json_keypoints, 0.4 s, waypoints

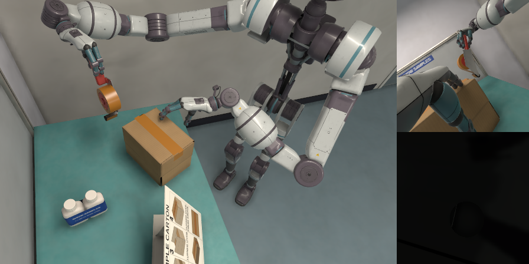R 620 -558 366, 9 50 -86, 13 85 50, 16, tips 22 40 153, 28 76 155, 6 75 154. L 473 -277 169, 46 -36 -81, -65 49 -58, 117, tips 21 12 152, 30 -123 156, 6 -128 155. Base. Camera 1120 205 1137, -54 -29 -79, -60 79 11
{"right": {"points": [609.8, -617.3, 469.6, 617.8, -573.0, 357.0, 622.5, -542.7, 374.8], "thumb": [22.0, 40.0, 152.7], "index": [28.4, 76.5, 154.7], "middle": [5.7, 75.5, 153.6]}, "left": {"points": [418.3, -233.4, 266.3, 429.3, -242.9, 128.9, 517.6, -310.4, 209.0], "thumb": [21.3, 11.8, 152.5], "index": [30.0, -123.1, 155.6], "middle": [5.6, -128.0, 154.5]}, "base": [0.0, 0.0, 0.000]}

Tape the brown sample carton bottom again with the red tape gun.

{"right": {"points": [698.1, -581.4, 420.9, 715.2, -579.2, 301.7, 719.1, -559.0, 304.4], "thumb": [24.7, 68.2, 142.7], "index": [28.7, 54.8, 146.0], "middle": [6.9, 63.2, 147.4]}, "left": {"points": [418.3, -190.7, 340.3, 429.3, -200.5, 208.0, 496.9, -271.0, 269.0], "thumb": [21.5, -5.0, 153.3], "index": [29.9, -127.3, 154.6], "middle": [5.7, -110.6, 154.5]}, "base": [0.1, 0.0, 0.000]}
